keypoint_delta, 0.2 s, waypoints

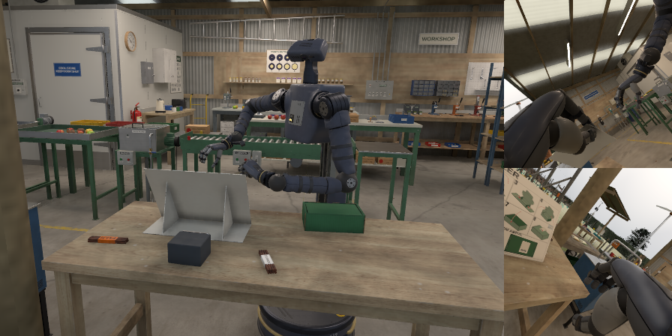R -221 419 1894, -39 87 -31, -68 -50 -54, 52, tips 15 13 124, 21 80 125, 4 80 125, -13 80 121, -28 82 109. L -41 403 1631, -65 47 60, 35 88 -31, 0, tips 15 -42 123, 16 -52 126, 6 -45 63, -10 -42 56, -22 -41 51. Base. Camera 611, 0 23 97, 100 -2 0

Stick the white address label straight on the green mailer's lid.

R500500500503502502497498497t500500500i500499500m500499500r500500500l500500500 L503532522509504505507497509t501492497i502512495m500500500r500500500l501501500 B500500500
